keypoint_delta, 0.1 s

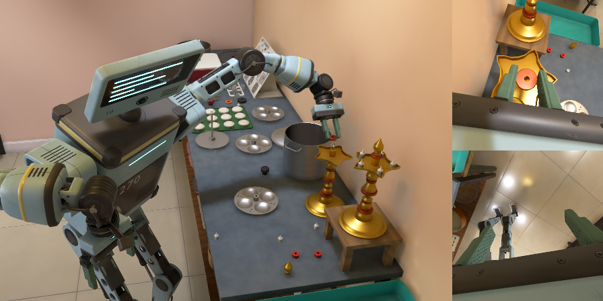R -267 786 727, 0 100 0, -55 0 -84, 110. L 400 844 1427, 16 66 -73, -98 1 -20, 31. Base. Camera 1169, 0 54 84, 100 0 0

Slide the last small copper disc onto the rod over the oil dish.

R500500500 L504502485530496503470496491 B500500500
